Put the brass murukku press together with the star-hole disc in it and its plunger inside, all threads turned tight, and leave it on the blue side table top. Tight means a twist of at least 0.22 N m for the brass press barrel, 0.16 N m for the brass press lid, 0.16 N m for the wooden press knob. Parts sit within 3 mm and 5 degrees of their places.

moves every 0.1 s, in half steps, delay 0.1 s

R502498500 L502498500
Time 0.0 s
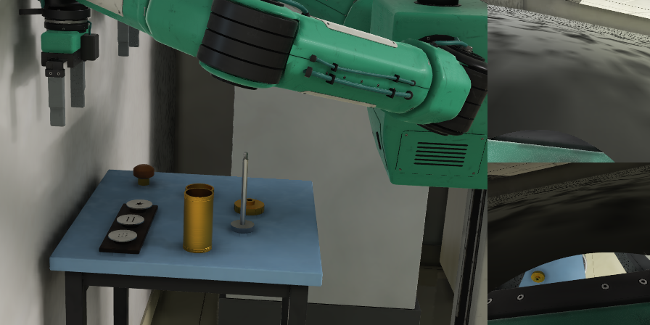C517 R443575670500600500505500600110e512533732 L436581549501600500505499600110e503539484

R502486500 L501498487
R502466502500500500460 L501498469
R502440500500500502460 L501498451
R503418497500500502466 L500498434
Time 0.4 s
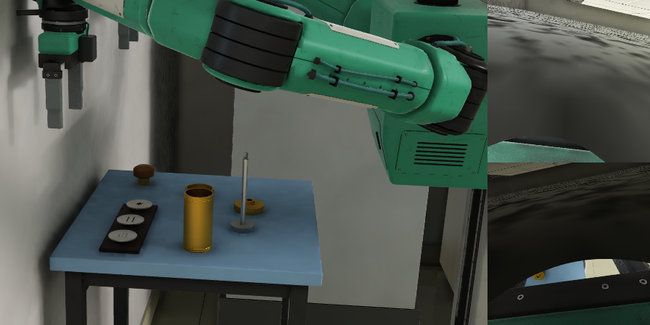C517 R443571671500600500505500600087e512532731 L436581545501600500505500600110e504539482

R503406497 L499498429
R502402500e497456470 L500498434e521504475
R500402502e505442466 L499498449
R502404502500498500500e510434461 L500498465
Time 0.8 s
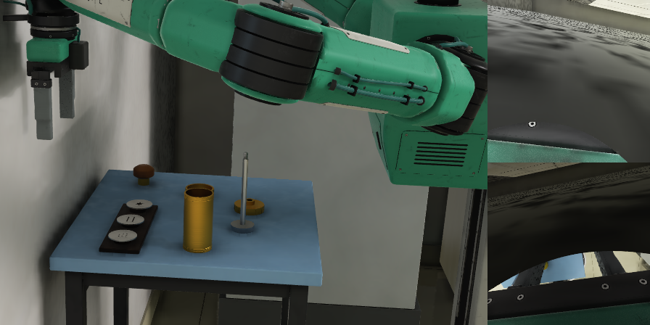C517 R443550670500600500505500600064e513524727 L435581530501600501505499600110e510541476

R507432494e513442464 L502498481
R508474480e505466474
R511518467e493494487
R515556456e487514497
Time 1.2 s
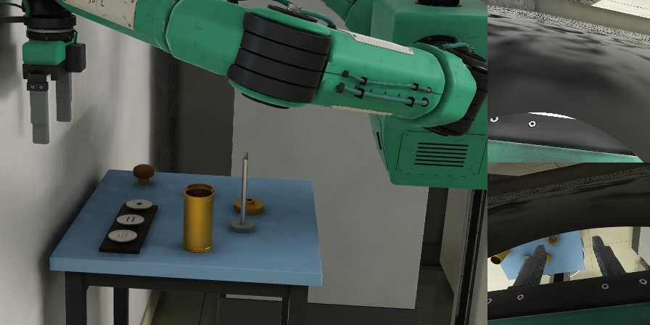C517 R444539667500600500504500600064e516512720 L435581526501600501505499600110e511541474

R517574449e483522498
R519578447e481524496
R518578445e478524493
R519578447e475526489
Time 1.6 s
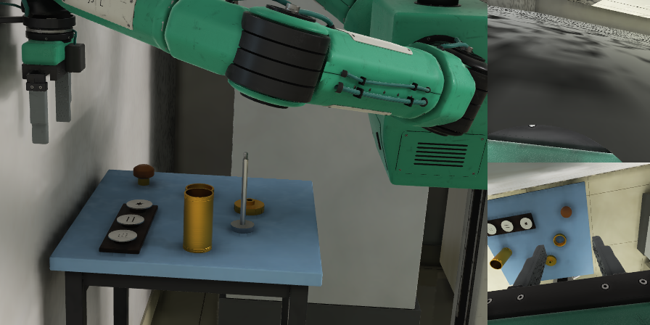C517 R447556655500600500504500600064e513515720 L435581526501600501505499600110e511541474

R519578449e474526485
R517578449e474526483
R517578449e467538483
R517576449498498500500
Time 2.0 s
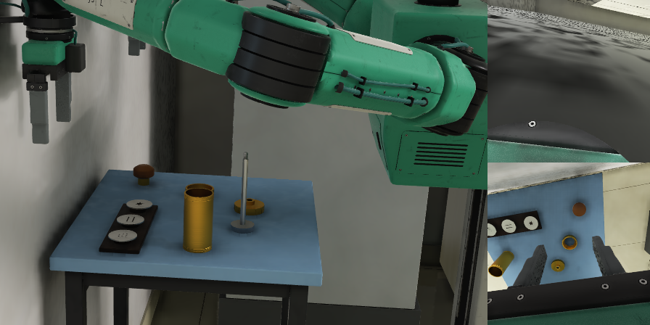C517 R451573644500600501505499600064e508520718 L435581526501600501505499600110e511541474

R517578449
R517578449
R517580449
R518580451e469532464
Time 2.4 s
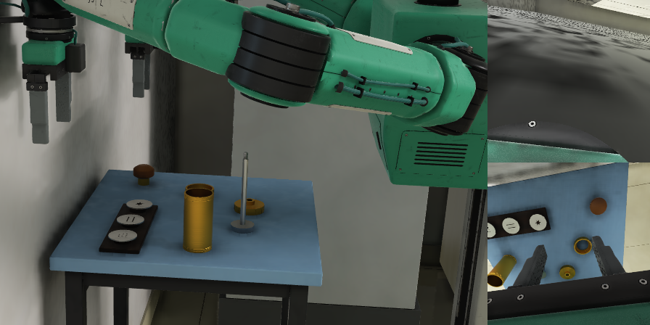C517 R454591632500600500504500600064e502528713 L435581526501600500505499600110e511541474

R518578451e471530461
R516578451e471534459
R516580453500498500500e470542457
R517580455e472544457
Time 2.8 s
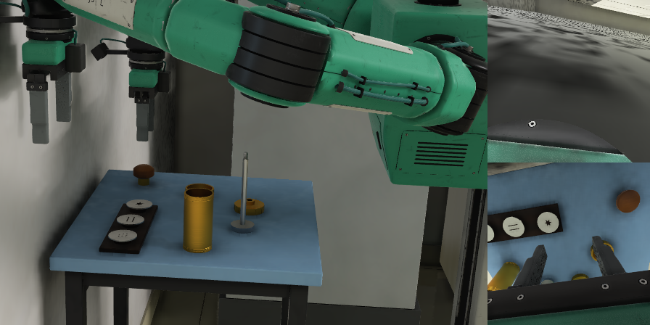C517 R457609621500600500503500600064e495535705 L435581526501600501505499600110e511541474

R514574460e477538460
R511564467
R510550479
R507532492
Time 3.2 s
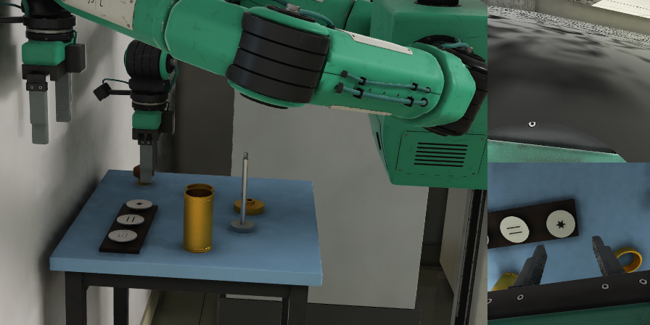C517 R460625612500600501503499600064e490543696 L435581526501600501505499600110e511541474

R502516500
hold
R502500502
hold
hold
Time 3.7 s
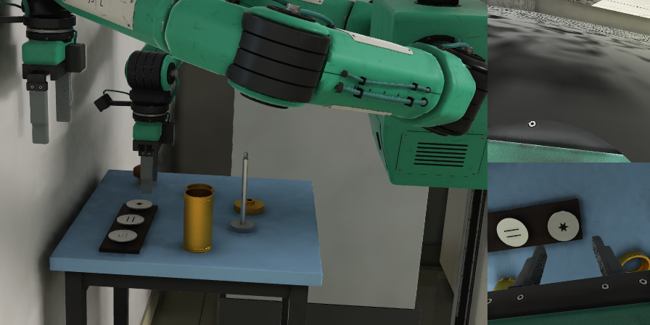C517 R460629611500600500503500600064e489546695 L435581526501600501505499600110e511541474

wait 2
R505496503 L503496503
hold
L505494503
L505496503
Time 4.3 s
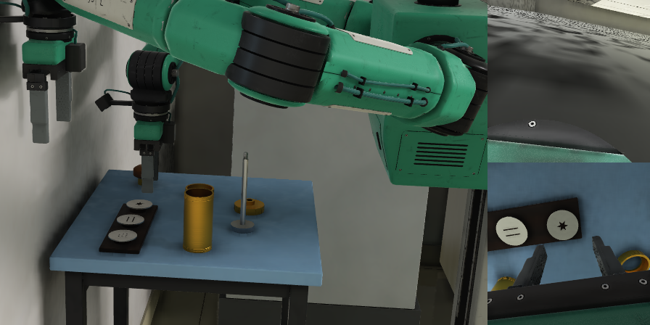C517 R461629612500600500503500600064e490545695 L435581526501600501505499600110e511541474

hold
R498500500
R489504498
R481510496
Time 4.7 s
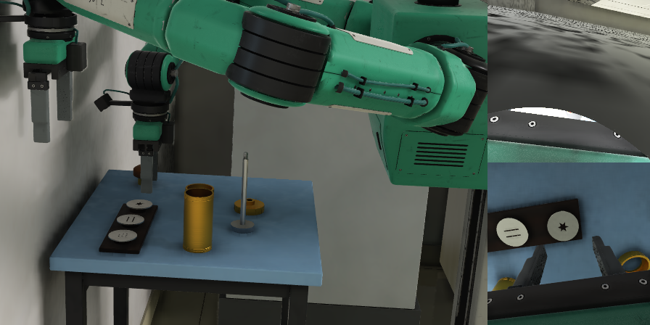C517 R460629611500600500503500600064e489546695 L435581527501600501505499600110e511541474

R481518496
R487524497
R496528499
R502528502
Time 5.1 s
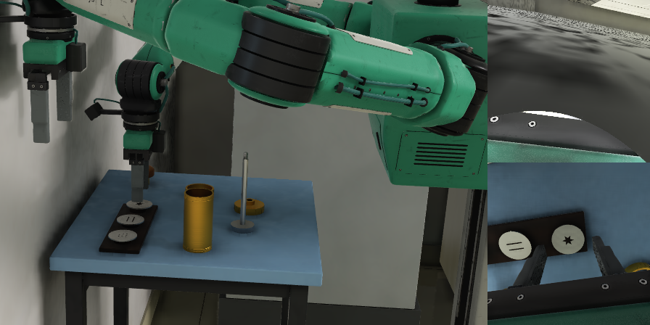C517 R456634610500600500503500600064e488549692 L435581526501600501505499600110e511541474

R502520502
R500512502
hold
R502500502
